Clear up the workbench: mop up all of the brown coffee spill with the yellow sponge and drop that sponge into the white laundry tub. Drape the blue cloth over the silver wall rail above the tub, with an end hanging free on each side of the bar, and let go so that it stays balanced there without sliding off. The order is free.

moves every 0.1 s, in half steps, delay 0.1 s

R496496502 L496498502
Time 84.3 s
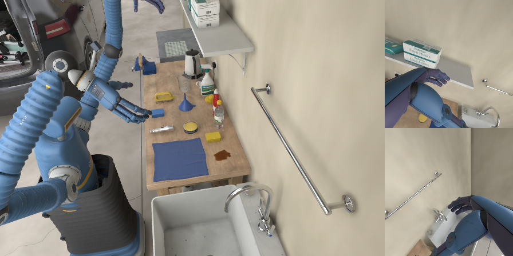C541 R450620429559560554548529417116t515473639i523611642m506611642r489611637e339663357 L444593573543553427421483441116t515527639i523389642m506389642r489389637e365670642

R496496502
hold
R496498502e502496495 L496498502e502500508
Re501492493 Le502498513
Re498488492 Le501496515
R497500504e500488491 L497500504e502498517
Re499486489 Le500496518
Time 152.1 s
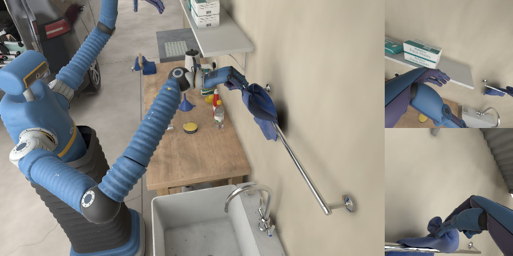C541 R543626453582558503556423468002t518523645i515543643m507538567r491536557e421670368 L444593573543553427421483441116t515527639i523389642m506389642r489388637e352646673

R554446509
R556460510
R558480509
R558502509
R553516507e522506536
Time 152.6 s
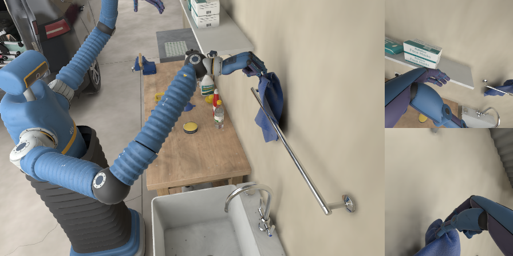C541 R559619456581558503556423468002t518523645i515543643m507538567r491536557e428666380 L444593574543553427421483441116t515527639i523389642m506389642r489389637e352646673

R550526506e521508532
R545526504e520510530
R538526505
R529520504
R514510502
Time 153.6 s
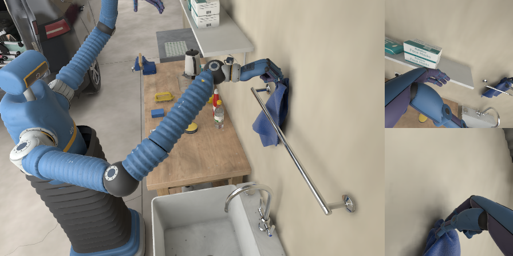C541 R571627458582557503555423468002t517523645i515543643m507538567r491536557e432668387 L444593574543553427421483441116t515527639i523389642m506389642r489389637e352646673

hold
hold
hold
hold
hold
hold
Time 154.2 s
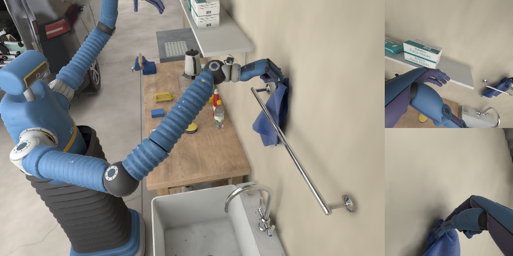C541 R571627458582557503555423468002t517523645i515543643m507538567r491536557e432668387 L444593574543553427421483441116t515527639i523389642m506389642r489389637e352646673

hold
hold
hold
hold
hold
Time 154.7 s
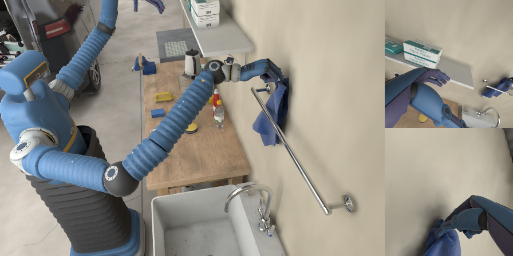C541 R571627458582557503555423468002t517523645i515543643m507538567r491536557e432668387 L444593574543553427421483441116t515527639i523389642m506389642r489388637e352646673

hold
hold
hold
R478504496
R458514492
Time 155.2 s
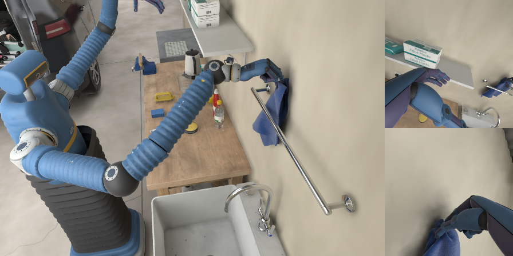C541 R571627458582557503555423468002t518523645i515543643m507538567r491536557e432669386 L444593574543553427421483441116t515527639i523389642m506389642r489388637e352646673

R442522487e480518456
R436524487500498500500e479520454
R435528486499498498500e476520452
R438532488501500497500
R441538489500500496500
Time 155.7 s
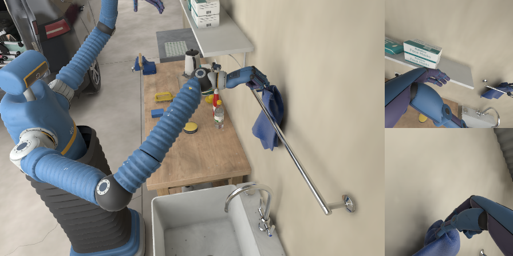C541 R556634455583556504554422469002t518523645i515543643m507538567r491536557e425674372 L444593573543553427421483441116t515527639i523389642m506389642r489389637e352646673

R443540493501500493500
R449544492501500488500
R455550491500500487500e479540463
R463550494500498487500e483538470
R473548496500498487500e487536478
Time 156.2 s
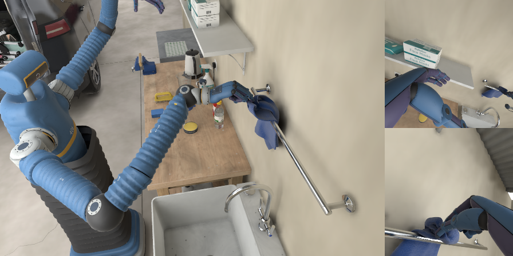C541 R544646453588548504547418468002t518523645i515543643m507538567r491536557e419684362 L444593573543553427421483441116t515527639i523389642m506389642r489389637e352645673

R483550497502500486500e488536481
R487552500501500484500
R488544499499500485500
R490538498501500488500t500538495
R493518499501500493500
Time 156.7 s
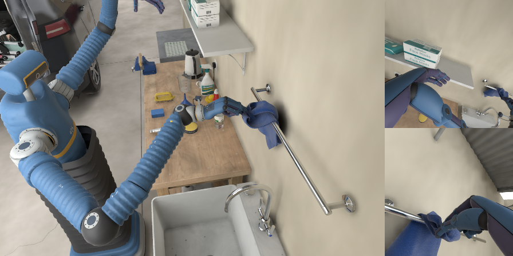C541 R541658452593536504536412468002t517524645i515543643m507538567r491536557e416693357 L444593573543553427421483441116t515527639i523389642m506389642r489388637e352646673

R496504500
hold
hold
hold
hold
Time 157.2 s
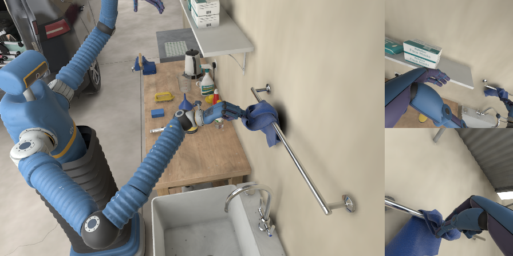C541 R540660452594534504534412468002t517524645i515543643m507538567r491536557e416694357 L444593573543553427421483441116t515527639i523389642m506389642r489389637e352646673

hold
hold
hold
hold
hold
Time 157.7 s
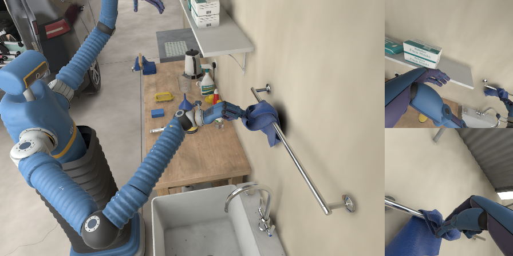C541 R540660452594534504534412468002t517524645i515543643m507538567r491536557e416694357 L444593573543553427421483441116t515527639i523389642m506389642r489388637e352646673

hold
hold
hold
hold
hold
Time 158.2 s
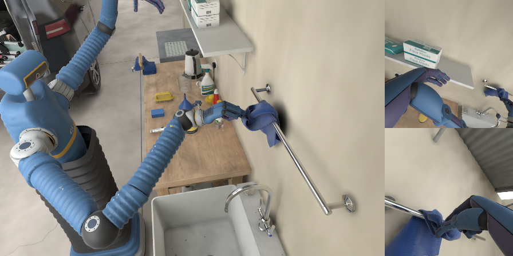C541 R540660452594534504534412468002t517524645i515543643m507538567r491536557e416694357 L444593573543553427421483441116t515527639i523389642m506389642r489389637e352646673

R498506501
R501518502
R503526501
R504524500e504510503
R502524499e502508504
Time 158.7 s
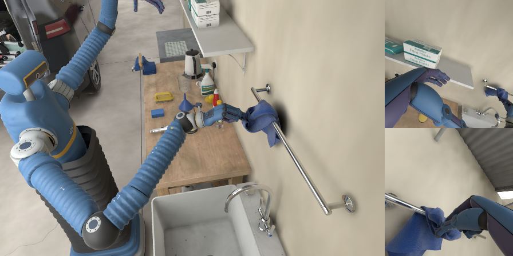C541 R541664453594535504534412467002t517524645i515543643m507538567r491536557e416696357 L444593573543553427421483441116t515527639i523389642m506389642r489388637e352646673

R502524499e504508504
R501522502
R503518501
R500508500
hold
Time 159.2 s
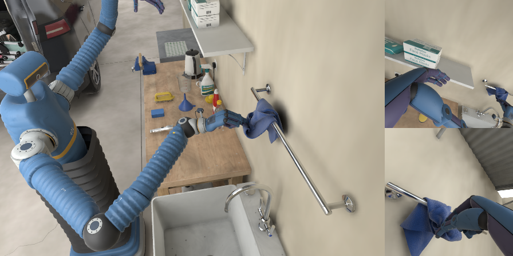C541 R543670453594534504534412467002t517524645i515543643m507538567r491536557e416698357 L444593573543553427421483441116t515527639i523389642m506389642r489389637e352646672

hold
hold
hold
hold
hold
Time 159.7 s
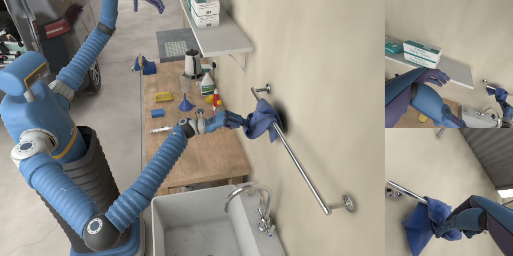C541 R542671453594534504534412467002t517524645i515543643m507538567r491536557e416698357 L444593573543553427421483441116t515527639i523389642m506389642r489388637e352646672

hold
hold
hold
hold
hold
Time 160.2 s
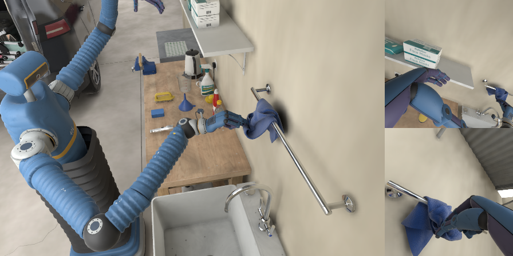C541 R543671453594534504534412467002t517524645i515543643m507538567r491536557e416698357 L444593573543553427421483441116t515527639i523389642m506389642r489389637e352646672

hold
Rt500537496i508466477r500500501
Rt499523499i504483489m500499502r500498504
Rt498502501i500512499m500496506r500496509
Rt498490499i500527500m500497511r500499509
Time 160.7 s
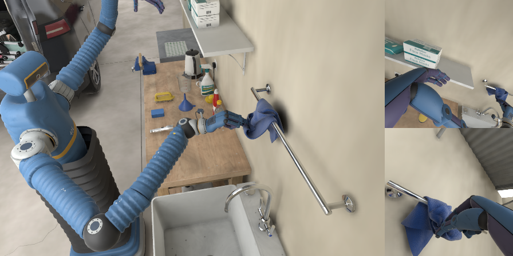C541 R543671453594535504534412468002t517526645i515547643m507537569r491534562e416698357 L444593573543553427421483441116t515527639i523389642m506389642r489389637e352646672

Rt497487499i499524498r500499507
Rt497488499i500517499m500499507r500499505
Rt498496500i501503499m500499505
hold
R493496499t499501500m500500503
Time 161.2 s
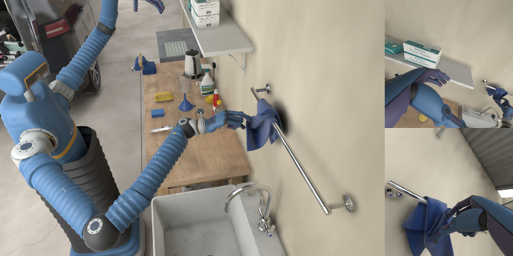C541 R543671453594534504534412468024t516513645i515570642m506534577r491532570e416698357 L444593573543553427421483441116t515527639i523389642m506389642r489388637e352646672

R479498497m500500503
R463500494
R453500492
R449498492t499497499i500503500e480500479
R447498493t499493499i500507500e482500482
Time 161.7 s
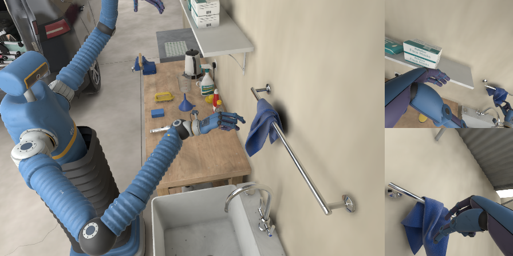C541 R534672451594534505534412468024t516513644i515570642m506534578r491532570e412699353 L444593573543553427421483441116t515527639i523389642m506389642r489389637e352646672

R444498490t499490499i500510500e478498478
R433498491t499488498i500511500e474502475
R422492487t499489498i500510500e466496468
R418492487
R422488487t499495499
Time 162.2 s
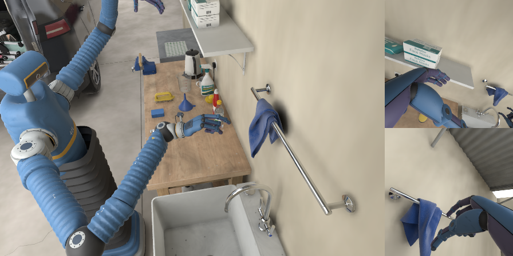C541 R517671448594534504534412468046t515499643i515585642m506534580r491532570e404698345 L444593573543553427421483441116t515527639i523389642m506389642r489388637e352645673

R440496492
R462498495
R481496498
hold
hold
